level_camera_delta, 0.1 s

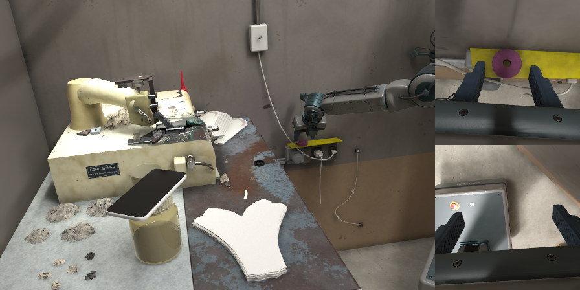R 775 472 1420, 0 100 0, 61 0 80, 110. L 288 595 1393, -6 79 61, 100 0 10, 54. Camera 1212, -3 40 92, 100 8 0

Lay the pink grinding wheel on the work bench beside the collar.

R500500500 L498519516500500500500
